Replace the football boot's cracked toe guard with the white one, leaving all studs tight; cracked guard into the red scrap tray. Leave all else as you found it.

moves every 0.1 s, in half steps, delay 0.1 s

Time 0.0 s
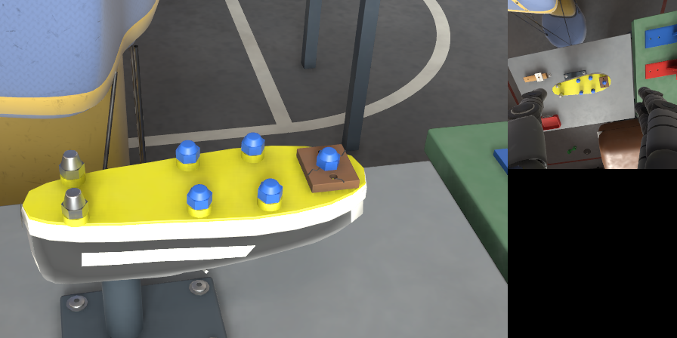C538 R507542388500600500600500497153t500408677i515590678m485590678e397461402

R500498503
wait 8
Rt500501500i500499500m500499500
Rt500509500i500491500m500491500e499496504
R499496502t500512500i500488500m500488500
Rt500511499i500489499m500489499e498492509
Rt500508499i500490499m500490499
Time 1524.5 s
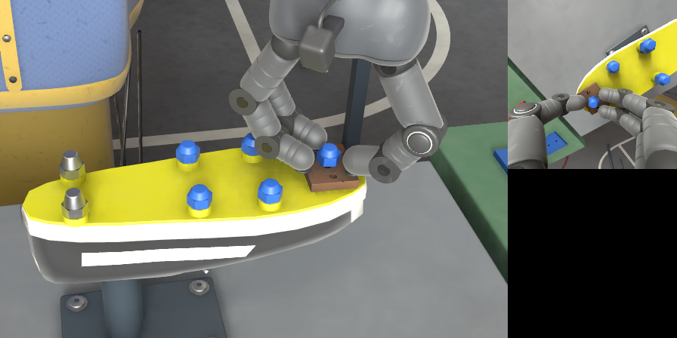C538 R520597381500600500410500543020t500478658i515520660m485521660e416464396

hold
R500496503497502500500
R502496501497504500500t500506500i500496500m500496500
R500498503500504500500i500495500m500495500
R500498503t500506500m500495500
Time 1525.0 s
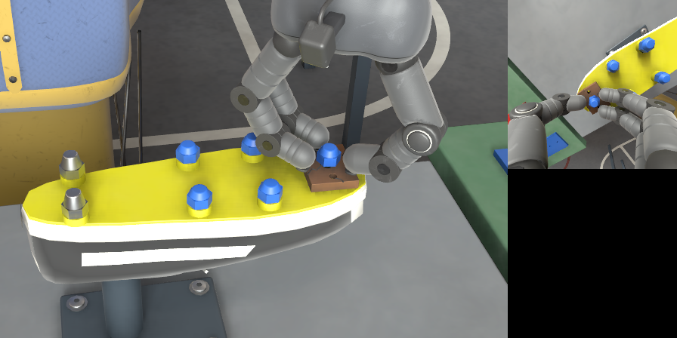C538 R521597381500600499410500544016t500481658i515519660m485519660e417464396

Ri500495500m500495500e503500502
Rt500503500i500495500m500495500
Rt500498500i500495500m500495500
Ri500501500m500495500
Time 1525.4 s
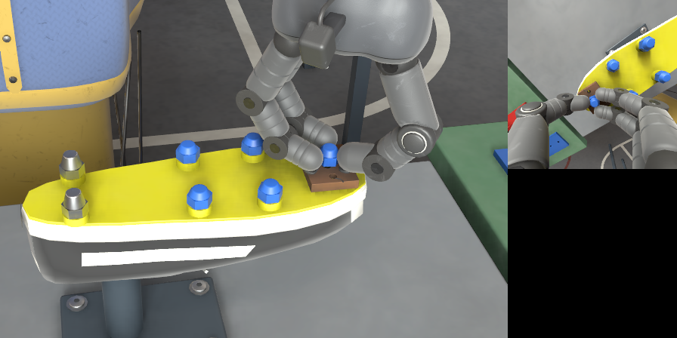C538 R521597381500600500411500545006t500485659i515513660m485513660e417463397

Ri500501500m500495500
R502498501500498500500t500501499i500499499m500499499
Rt500503499i500496499m500499498
R500498500500498500500t500505498i500495498m500498497
R499498502500498500500m500497498
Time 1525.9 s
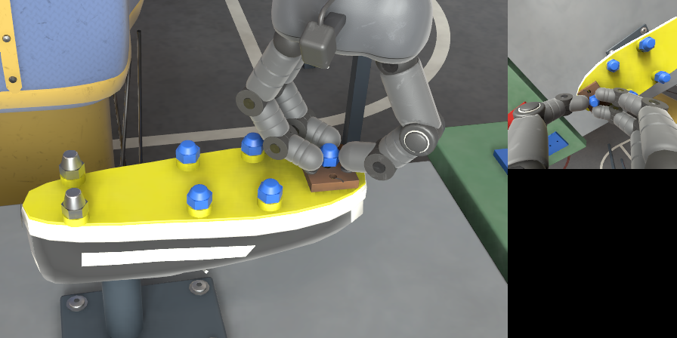C538 R521597381500600500410500544005t500484658i515513660m485511660e417463397

R499498502500498500500t500501499i500499499m500500499
Rt500496500i500505500m500506500
Rt500493501i500508500m500509500
Ri500508501m500509501
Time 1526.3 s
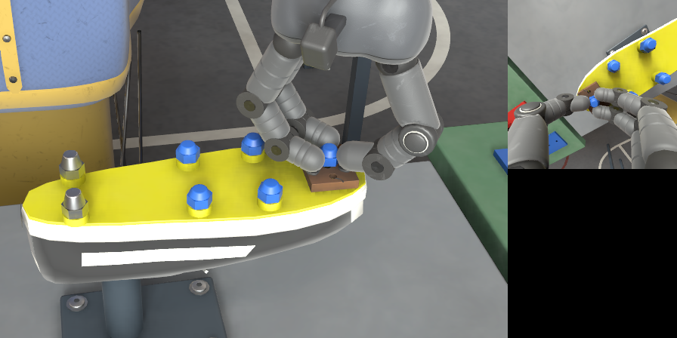C538 R521597381500600500410500543008t500483657i515514660m485513659e417463397

hold
R500498503i500502500
Rm500501500
hold
hold
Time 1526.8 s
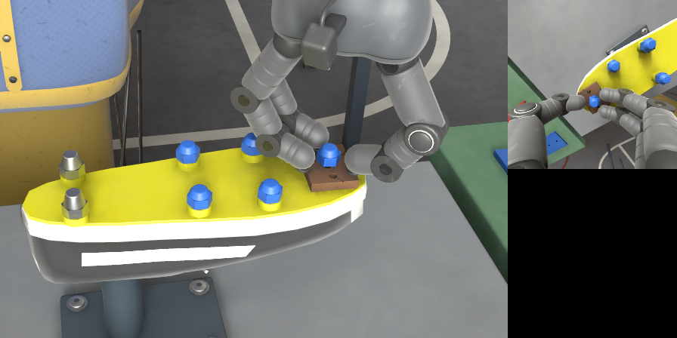C538 R521597381500600500410500543020t500478658i515520660m485521660e417463397

hold
R499498502500502500500
R499498502500504500500t500505500i500496500m500496500
Ri500495500m500495500
Rt500505500i500495500m500495500
Rt500503500i500495500m500495500
